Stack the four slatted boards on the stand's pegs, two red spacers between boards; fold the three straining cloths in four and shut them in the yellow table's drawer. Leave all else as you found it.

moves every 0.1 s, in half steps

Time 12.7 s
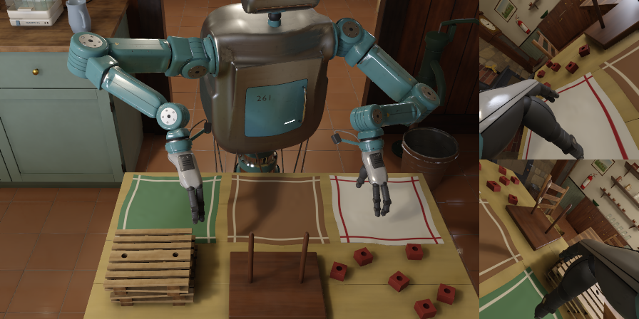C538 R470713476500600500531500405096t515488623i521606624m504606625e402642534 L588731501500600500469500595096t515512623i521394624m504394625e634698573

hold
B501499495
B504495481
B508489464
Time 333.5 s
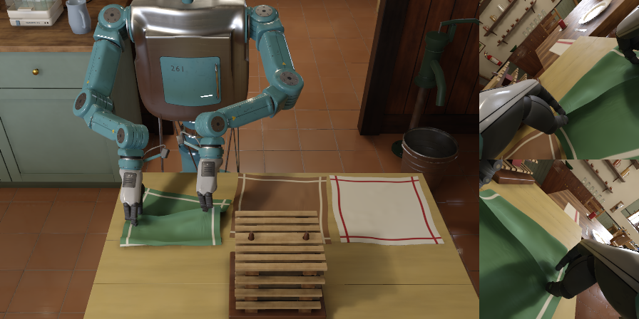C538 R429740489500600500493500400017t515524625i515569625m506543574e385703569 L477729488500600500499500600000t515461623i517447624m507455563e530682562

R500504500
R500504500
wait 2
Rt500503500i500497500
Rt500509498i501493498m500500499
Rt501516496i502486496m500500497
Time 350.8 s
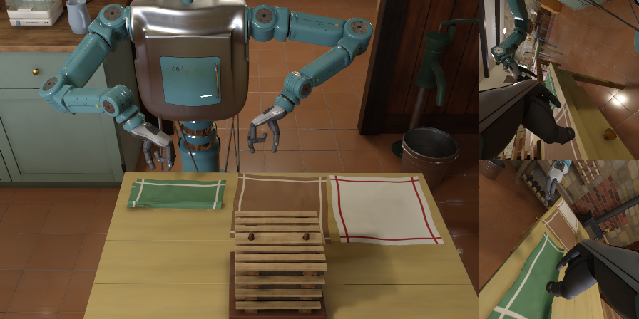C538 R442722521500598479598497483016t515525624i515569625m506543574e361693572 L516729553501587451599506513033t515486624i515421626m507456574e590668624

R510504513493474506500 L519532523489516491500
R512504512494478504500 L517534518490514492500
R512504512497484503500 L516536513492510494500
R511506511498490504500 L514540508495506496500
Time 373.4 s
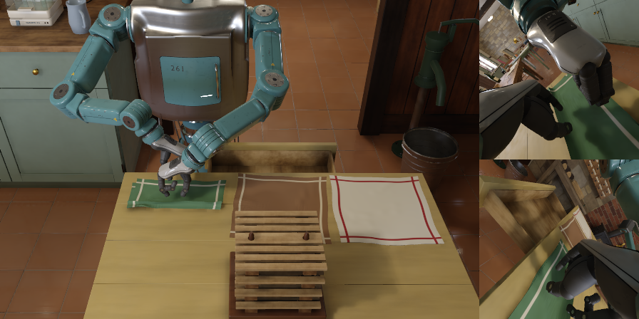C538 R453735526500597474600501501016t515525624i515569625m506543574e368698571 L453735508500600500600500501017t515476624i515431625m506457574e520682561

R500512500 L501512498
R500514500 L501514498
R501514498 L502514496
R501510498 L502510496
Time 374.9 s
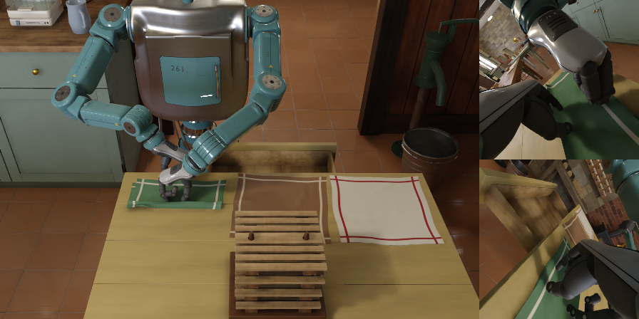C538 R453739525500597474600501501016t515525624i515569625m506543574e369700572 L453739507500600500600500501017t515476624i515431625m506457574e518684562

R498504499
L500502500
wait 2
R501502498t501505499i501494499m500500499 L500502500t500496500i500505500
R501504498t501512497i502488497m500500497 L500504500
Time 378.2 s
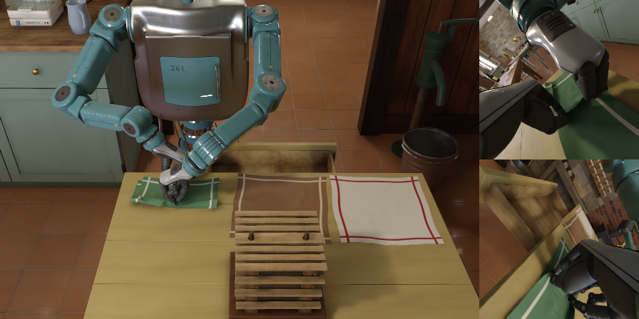C538 R453740525500597474600501501000t515539623i516555623m507545563e369700572 L453740507500600500600500501000t516462623i517447624m507455563e518684562

R502482501 L501482498t501485495
R501472503499498497500 L500472500501500498500
R499470502 L502470501
R500470500 L501470498i502514494
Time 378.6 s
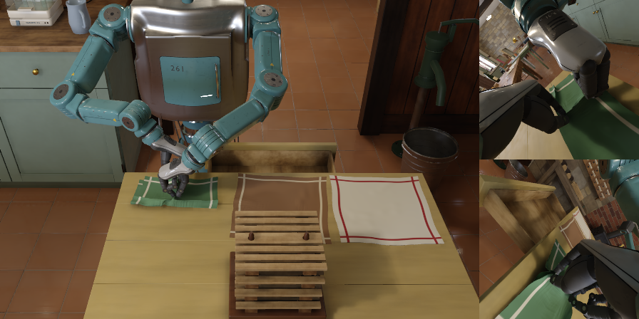C538 R453734526501597474600500502000t515539623i516555623m507545563e368698571 L453734507501600500600499501000t516461623i517447624m507455563e519682561

R502470501 L500472500
R502470501 L500470500
R500470500 L500470500
R500470500 L498470499
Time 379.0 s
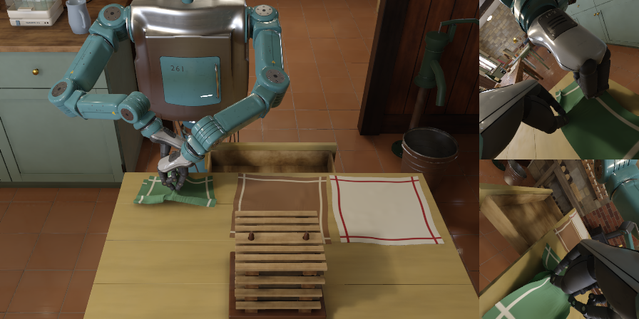C538 R453727525501597474600500502000t515539623i516555623m507545563e368695570 L453728507501600500600499501000t516461623i517447624m507455563e520679560

R500470500 L500472500
R500470500 L500470500
R500470500 L500470500
R500472500 L500472500
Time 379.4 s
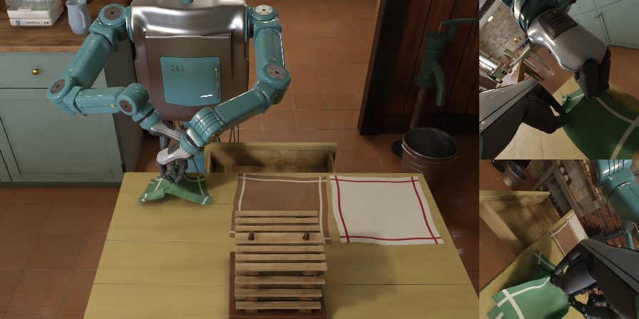C538 R453721526501597474600500502000t515539623i516555623m507545563e368693568 L453721507501600500600499501000t516461623i517447624m507455563e521676560

R500472500 L500472500
R500470500 L500470500
R500470500 L500470500
R500470500 L500470500
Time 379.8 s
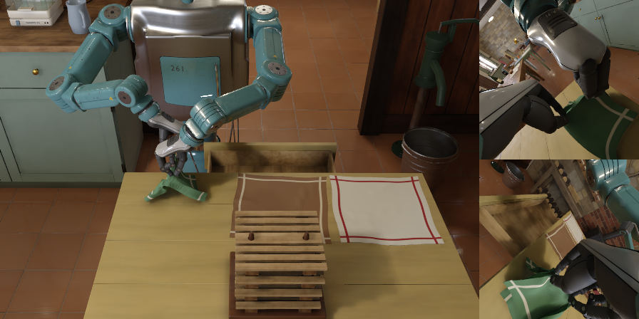C538 R453715526501597474600500502000t515539623i516555623m507545563e369690567 L453715507501600500600499501000t516461623i517447624m507455563e521673559

R500472500 L500470500e502478496
R500472500 L500472500
R500470500 L500472500
R500472500 L500474500
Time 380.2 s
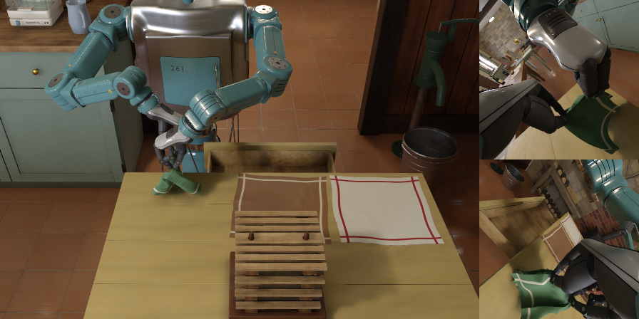C538 R453708526501597474600500502000t515539623i516555623m507545563e369686565 L453708507501600500600499501000t516461623i517447624m507455563e521669559

R500480500 L500478500
R500486500 L500486500
L500494500
hold
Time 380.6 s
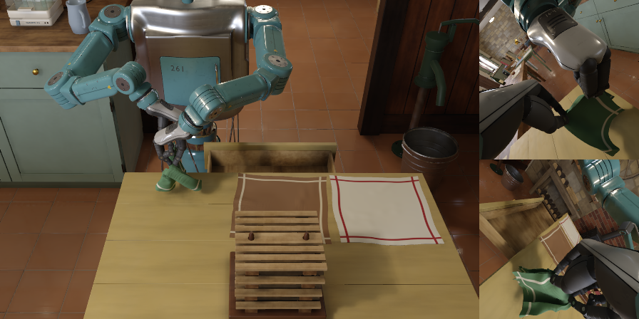C538 R453705526501597474600500502000t515539623i516555623m507545563e369685565 L453706507501600500600499501000t516461623i517447624m507455563e521667559

hold
hold
hold
hold
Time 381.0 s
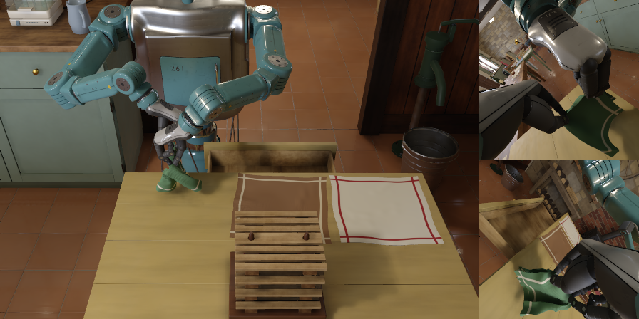C538 R453706526501597474600500502000t515539623i516555623m507545563e369685565 L453706507501600500600499501000t516461623i517447624m507455563e521667559

hold
hold
hold
hold
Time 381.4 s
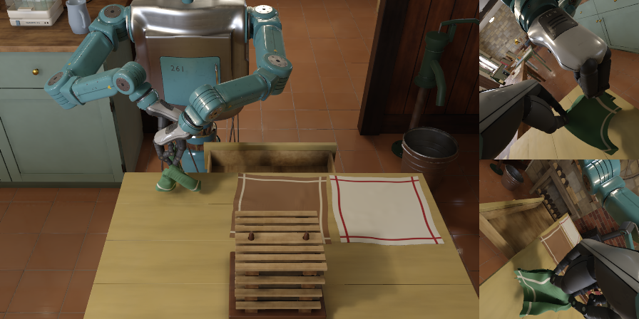C538 R453706526501597474600500502000t515539623i516555623m507545563e369685565 L453706507501600500600499501000t516461623i517447624m507455563e521667559

hold
hold
hold
hold
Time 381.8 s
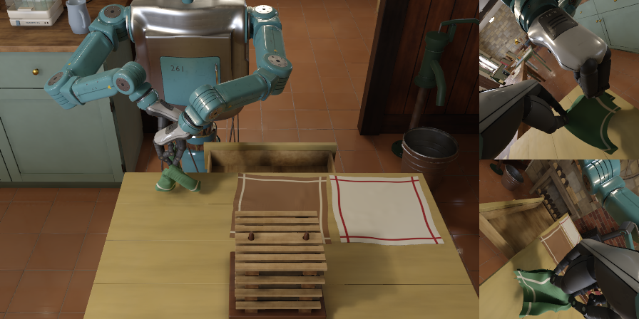C538 R453706526501597474600500502000t515539623i516555623m507545563e369685565 L453706507501600500600499501000t516461623i517447624m507455563e521667559

R501500509 L499498508
R500500522 L498498521497500501500
R499498534497500501500 L499498534496500500500
R500498543496500500500 L500498543496500500500
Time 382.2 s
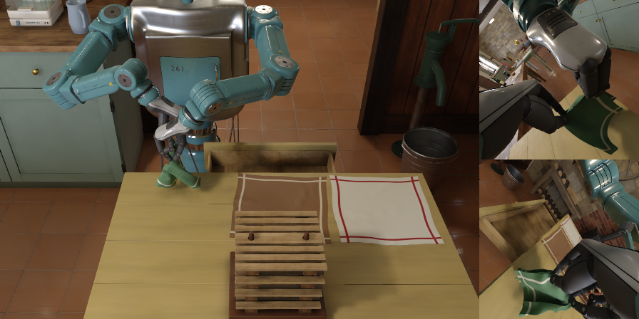C538 R453705531501596473600500502000t515539623i516555623m507545563e368685565 L453705512501600498600500501000t516461623i517447624m507455563e526668559

R498500547 L500498548496500500500
R498500547498500499500 L499498549496500500500e542500509
R500498548498500499500 L499498549496500500500e539496510
R500498548497500501500 L500498548496500500500
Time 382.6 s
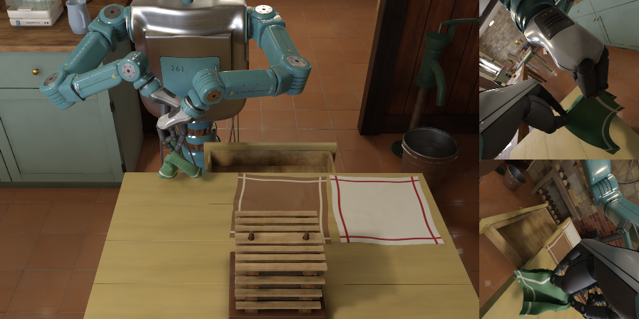C538 R453705541501596471600500502000t515539623i516555623m507545563e365687567 L453705523500600494600500502000t516461623i517447624m507455563e535669561

R500500548497500501500 L500498548496502500500
R499500545 L500498548496502500500
R499498545498500499500 L499498545496500500500
R500498543 L500498543496500500500
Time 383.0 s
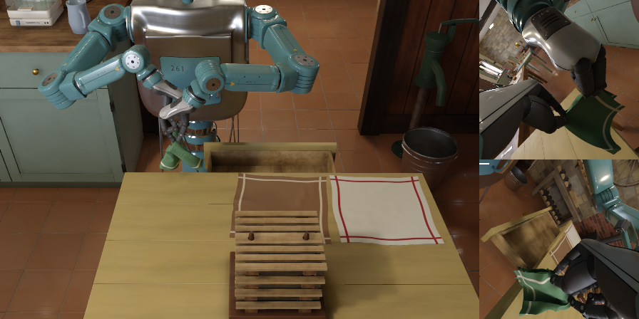C538 R452705551501595468600500502000t515539623i516555623m507545563e363688569 L453704533500599489600500501000t516461623i517447624m507455563e541669563

R499500534497500501500 L499498534496500500500
R500500522 L500500522
R500500511 L500500511
hold
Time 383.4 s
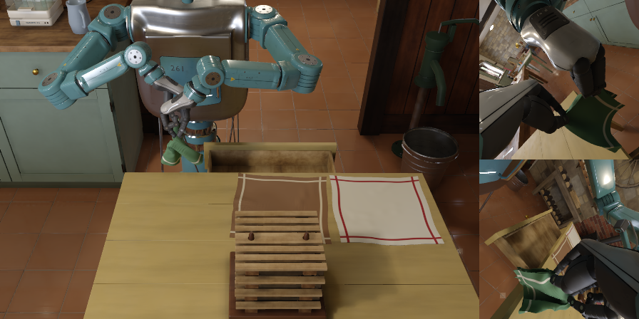C538 R452705555500595467600500502000t515539623i516555623m507545563e363688569 L453704537500599488600500501000t516461623i517447624m507455563e543669564

hold
hold
B500503500
B498511500
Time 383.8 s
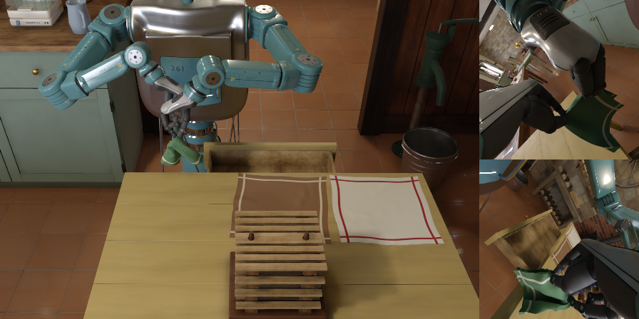C538 R453705555501595468600500502000t515539623i516555623m507545563e363688569 L453704537500599488600500501000t516461623i517447624m507455563e543669564

B496523500
B495535500
B494546501
B492553501
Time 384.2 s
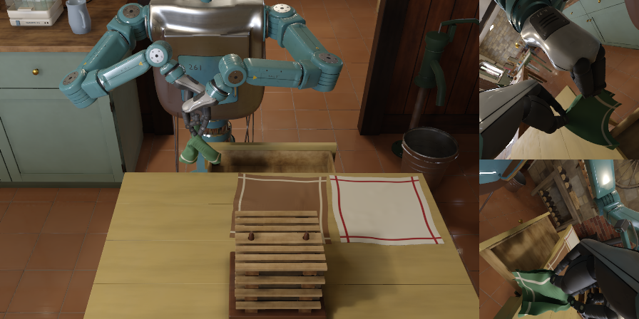C538 R470705558501595468600500502000t515539623i516555623m507545563e378688571 L471704540500599488600500501000t516461623i517447624m507455563e558669566

B491558500
B491561500
B492561501
B492559501
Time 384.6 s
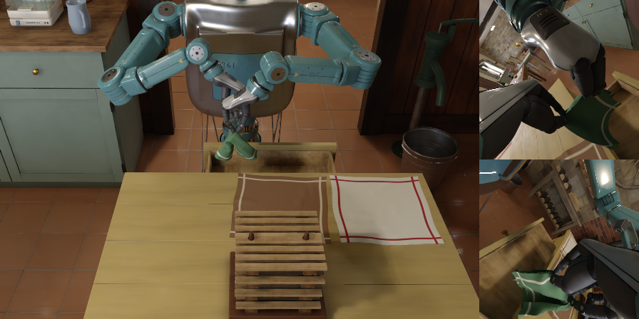C538 R498705563500595468600500502000t515539623i516555623m507545563e405688575 L499704544500599488600500502000t516461623i517447624m507455563e585669571

B492555500
B493548500
B494538500
B496528500
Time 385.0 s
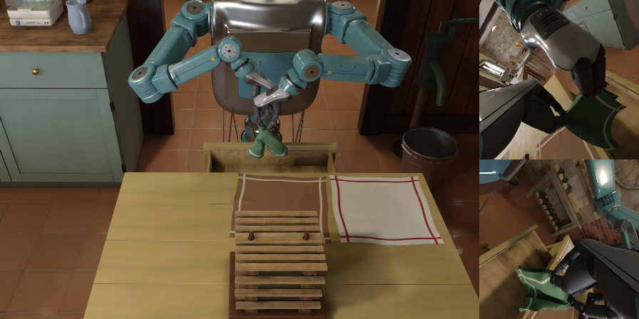C538 R518705566500595468600500502000t515539623i516555623m507545563e427688579 L519704548500599488600500502000t516461623i517447624m507455563e607669575

B498516500
hold
hold
hold
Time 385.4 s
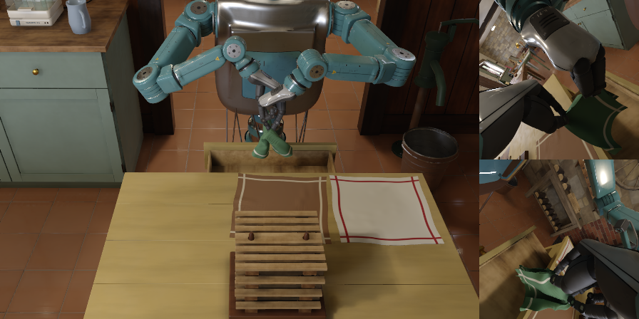C538 R520705566500595468600500502000t515539623i516555623m507545563e431688579 L521704548500599488600500501000t516461623i517447624m507455563e611669575

hold
hold
hold
hold
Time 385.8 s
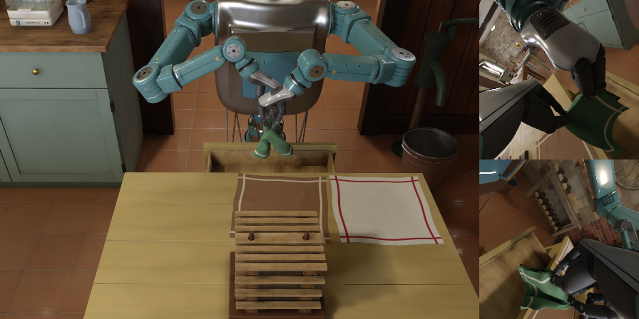C538 R520705566501595468600500502000t515539623i516555623m507545563e431688579 L521704548500599488600500501000t516461623i517447624m507455563e611669575

hold
hold
hold
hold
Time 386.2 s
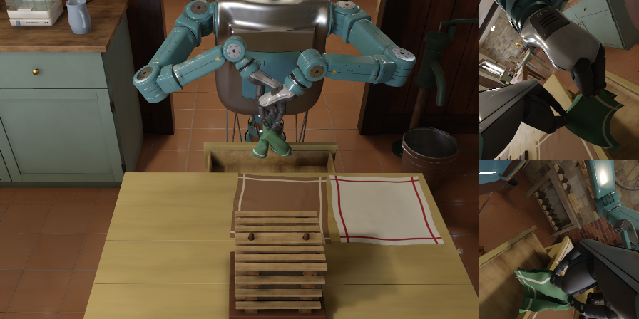C538 R520705566500595468600500502000t515539623i516555623m507545563e431688579 L521704548500599488600500501000t516461623i517447624m507455563e611669575

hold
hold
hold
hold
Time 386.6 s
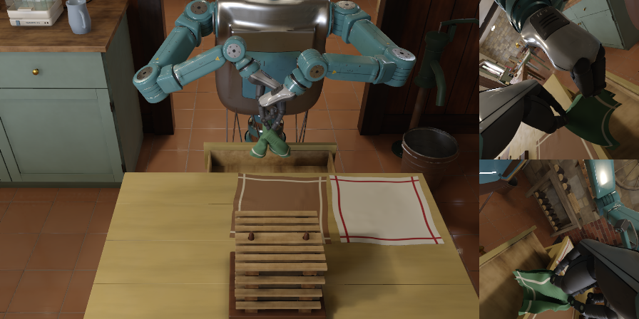C538 R520705566500595468600500502000t515539623i516555623m507545563e431688580 L521704548500599488600500501000t516461623i517447624m507455563e611669575

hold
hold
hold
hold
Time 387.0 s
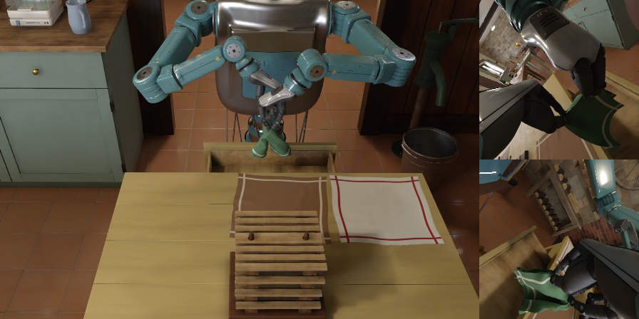C538 R520705566500595468600500502000t515539623i516555623m507545563e431688579 L521704548500599488600500501000t516461623i517447624m507455563e611669575

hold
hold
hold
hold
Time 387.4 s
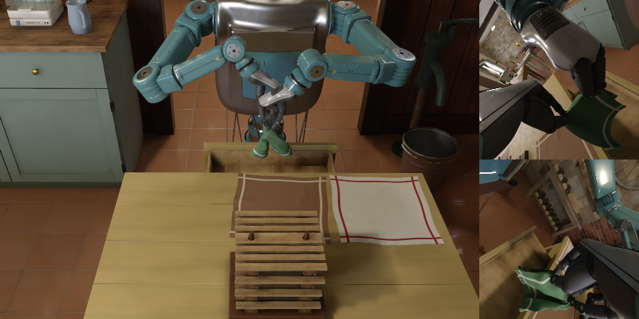C538 R520705566500595468600500502000t515539623i516555623m507545563e431688579 L521704548500599488600500501000t516461623i517447624m507455563e611669575

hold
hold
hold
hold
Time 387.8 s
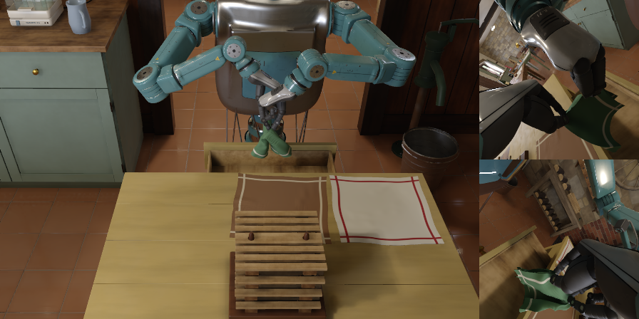C538 R520705566500595468600500502000t515539623i516555623m507545563e431688579 L521704548500599488600500501000t516461623i517447624m507455563e611669575

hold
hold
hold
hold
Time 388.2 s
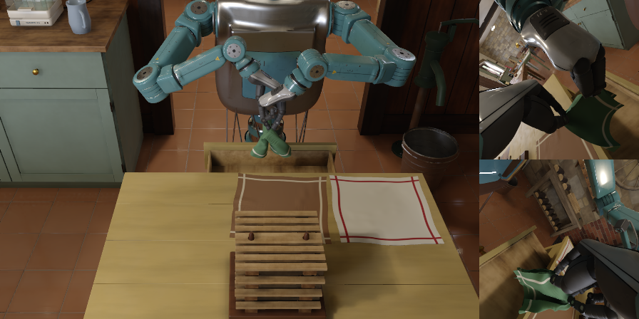C538 R520705566500595468600500502000t515539623i516555623m507545563e431688579 L521704548500599488600500501000t516461623i517447624m507455563e611669575

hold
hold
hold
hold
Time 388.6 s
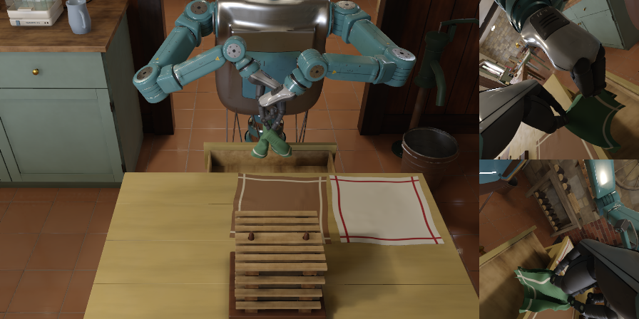C538 R520705566500595468600500502000t515539623i516555623m507545563e431688579 L521704548500599488600500501000t516461623i517447624m507455563e611669575

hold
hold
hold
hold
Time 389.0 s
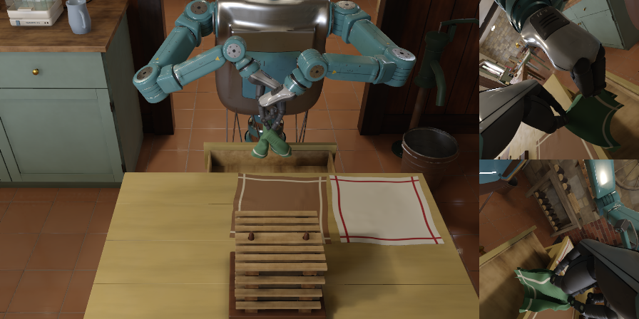C538 R520705566500595468600500502000t515539623i516555623m507545563e431688579 L521704548500599488600500501000t516461623i517447624m507455563e611669575

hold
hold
R481500503 L481502503
R458502507 L458502507
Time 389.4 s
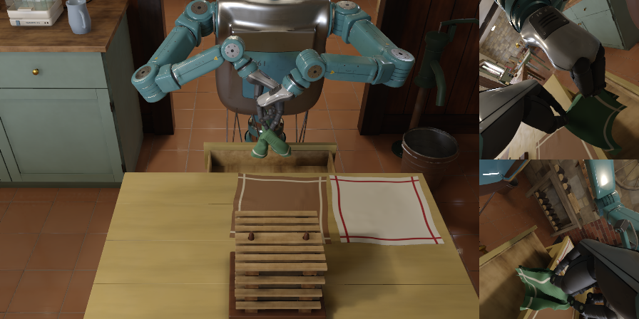C538 R518705567500595468600500502000t515539623i516555623m507545563e429688580 L518704548500599488600500501000t516461623i517447624m507455563e610669575

R437506511 L437506511
R426512513 L425512514
R426516513 L426518513
R433520511 L431522510
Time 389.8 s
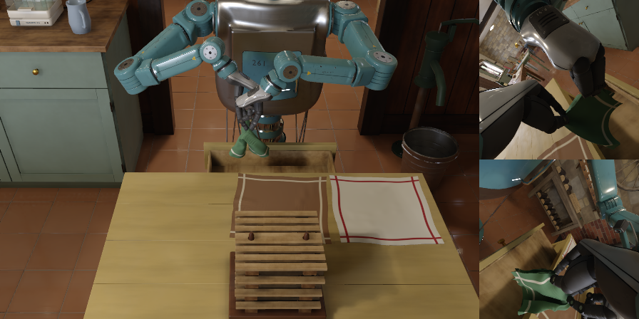C538 R504707569501594467600500502000t515539623i516555623m507545563e414687591 L505707551500599488600500501000t516461623i517447624m507455563e597670571

R442524509 L442526509
R452528506 L452530506
R462532502 L462534502e466510499
R472538499 L470538500
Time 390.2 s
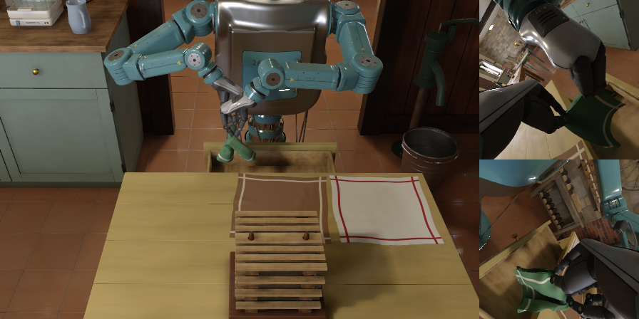C538 R492714570501595467600500502000t515539623i516555623m507545563e403686603 L493714552501599488600500502000t516461623i517447624m507455563e587672570

R478548500500502500500 L478548500
R480556501 L483556499
R480556501 L481556499
R478552500 L480552501
